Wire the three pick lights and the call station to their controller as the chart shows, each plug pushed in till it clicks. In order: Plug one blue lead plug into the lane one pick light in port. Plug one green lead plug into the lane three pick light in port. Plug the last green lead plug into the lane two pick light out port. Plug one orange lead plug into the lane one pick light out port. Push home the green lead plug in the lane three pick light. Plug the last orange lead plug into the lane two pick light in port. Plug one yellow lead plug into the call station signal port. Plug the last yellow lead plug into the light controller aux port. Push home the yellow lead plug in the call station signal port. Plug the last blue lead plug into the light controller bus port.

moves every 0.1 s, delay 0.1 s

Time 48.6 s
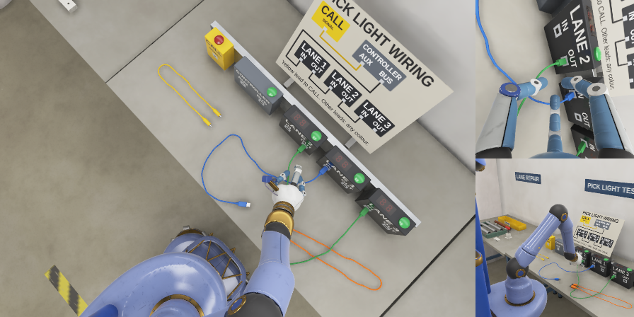C580 R538761282527562574593462497028t500478647i519510646m481512646e504650203

R503500473499480501500
R503500473500480500500e517509462
R503500473500480500500
R503502474499480500500
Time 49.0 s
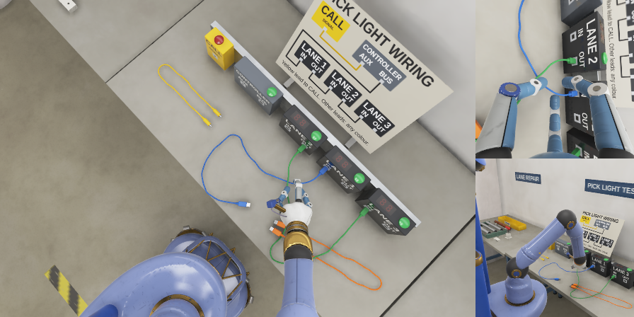C580 R539761270506563578589462524029t500478646i519511646m481512646e513652185

R503502474499480500500
R503503474499479500500
R503503473498479500500
R503503474498480500500
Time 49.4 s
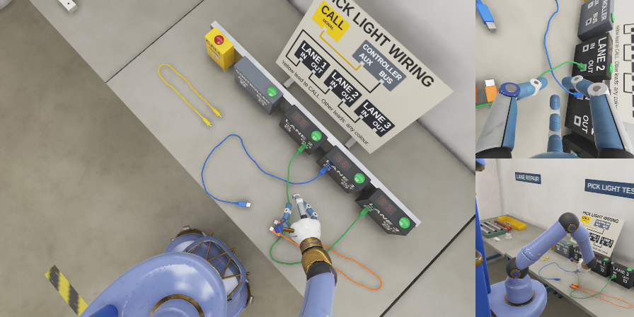C580 R539762259484563576578462549029t500478646i519511646m481512646e515655182

R503503474499480500500
R503504474499480500500
R502505474499480500500
R502505475499480500500e511514499
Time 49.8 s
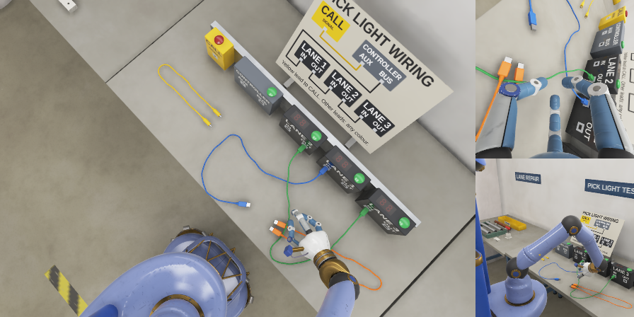C580 R540763248463565567560462570029t500478646i519511646m481512646e518658182

R502506476499480499500
R501508476499480499500
R500509478499481499500
R499510483499484500500e506512513
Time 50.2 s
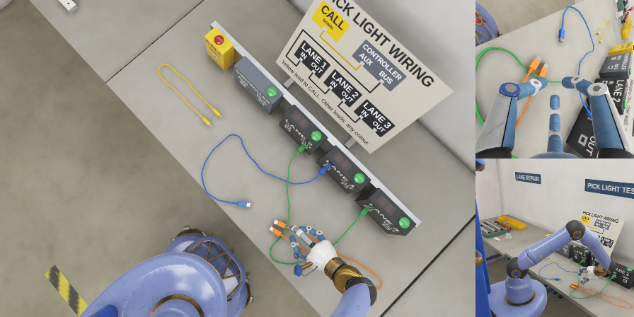C580 R540766237447566553537462585029t500478646i519511646m481512646e522664183

R497509487499487500500e504510517
R496509494e501506514
R496508498500498500500e500503509
R497505499
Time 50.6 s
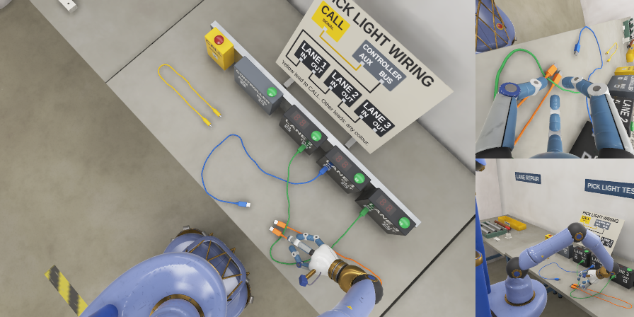C580 R539770231439567542521463590029t500478646i519511646m481512646e524668188

R499503500
hold
hold
hold
